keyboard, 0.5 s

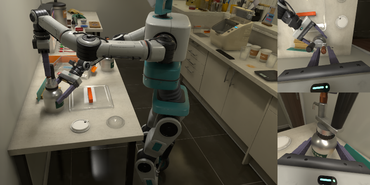R -413 647 1010, -51 45 -73, -82 0 57, 99. L -407 485 983, 0 100 0, 33 0 -94, 33. Base. Camera 1521, 4 50 86, 100 -7 0

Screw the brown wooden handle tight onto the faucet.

R> x10 L> q56
